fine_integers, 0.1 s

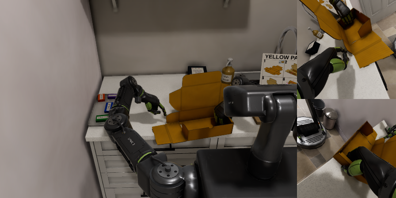R 577 -106 928, 8 -22 -97, -35 91 -23, 3, tips 19 37 124, 24 56 124, 4 54 122, -12 51 120, -27 57 109. L 617 262 968, 0 0 -100, -27 96 0, 0, tips 32 -78 95, 29 -110 121, 5 -40 64, -10 -37 59, -22 -37 54. Base. Camera -368 249 1744, 82 2 -56, 0 -100 -4
57657,-10609,92847,-5714,30276,-3541,317,1862,3702,12442,2384,5628,12443,426,5410,12199,-1158,5131,11962,-2721,5743,10910,61716,26197,96837,4316,-31096,-4,0,3227,-7795,9478,2926,-11010,12093,531,-4049,6395,-1004,-3748,5880,-2225,-3731,5446,0,0,0

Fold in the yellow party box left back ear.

57571,-10735,91066,-5812,30290,-3686,40,2012,7508,10423,1996,3830,11688,398,5285,12115,-1154,5085,11936,-2717,5738,10911,62884,24441,95203,4316,-31089,-20,0,3271,-7771,9471,2933,-11015,12089,533,-4049,6388,-1007,-3751,5874,-2209,-3736,5444,12,4,0
